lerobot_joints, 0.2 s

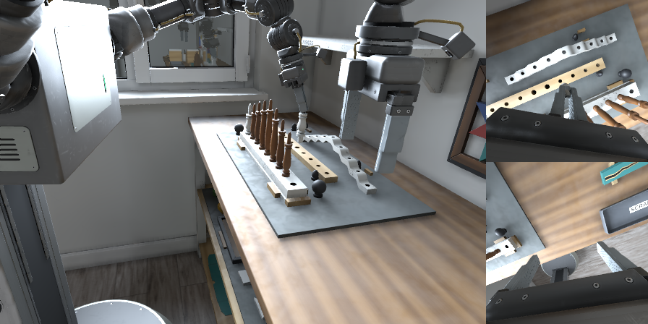R joints 130 21 -129 85 -71 39 148, 577 -247 1035, 0 0 -100, 0 -100 0, 110. L joints 116 36 -116 93 -61 10 124, 634 269 958, 32 -14 -94, -42 -91 0, 10. Torso joints 638. Base. Camera 372 -642 1187, 9 91 -41, 100 -8 3
{"right_j1.pos": 130.1, "right_j2.pos": 20.7, "right_j3.pos": -128.6, "right_j4.pos": 85.2, "right_j5.pos": -71.5, "right_j6.pos": 38.7, "right_j7.pos": 148.1, "right_grip.pos": 100, "left_j1.pos": 116.4, "left_j2.pos": 36.2, "left_j3.pos": -116.5, "left_j4.pos": 93.2, "left_j5.pos": -60.8, "left_j6.pos": 9.7, "left_j7.pos": 124.2, "left_grip.pos": 9, "t1.pos": 637.8, "forward.pos": 0.0, "left.pos": 0.0, "turn_left.pos": 0.0}

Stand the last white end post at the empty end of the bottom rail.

{"right_j1.pos": 130.1, "right_j2.pos": 20.8, "right_j3.pos": -128.6, "right_j4.pos": 85.3, "right_j5.pos": -71.5, "right_j6.pos": 38.7, "right_j7.pos": 148.1, "right_grip.pos": 100, "left_j1.pos": 115.5, "left_j2.pos": 31.6, "left_j3.pos": -113.9, "left_j4.pos": 95.4, "left_j5.pos": -60.7, "left_j6.pos": 9.0, "left_j7.pos": 126.2, "left_grip.pos": 0, "t1.pos": 637.8, "forward.pos": 0.0, "left.pos": 0.0, "turn_left.pos": 0.0}
